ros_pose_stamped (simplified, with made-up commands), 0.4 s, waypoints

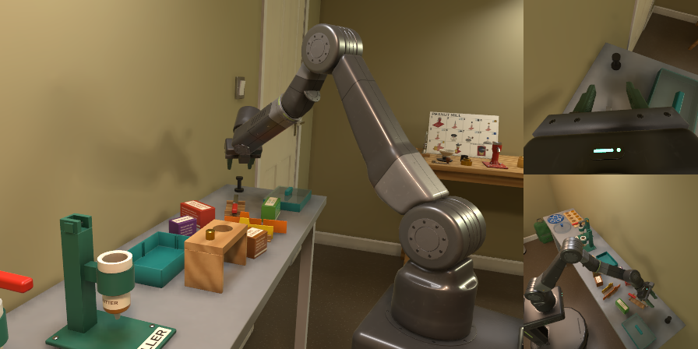R 738 -293 124, 49 -51 -70, -71 -71 2, 56. Base. Camera -50 791 410, 53 -82 -23, -83 -55 4
pose: {position: {x: 0.7380, y: -0.2934, z: 0.1242}, orientation: {x: 0.854, y: -0.350, z: 0.353, w: 0.154}}
gripper: {position: 0.0560}
base: {forward: 0.0000, left: 0.0000, turn_left: 0.000}

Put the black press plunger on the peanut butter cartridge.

pose: {position: {x: 0.7757, y: -0.3561, z: 0.0999}, orientation: {x: 0.833, y: -0.381, z: 0.364, w: 0.168}}
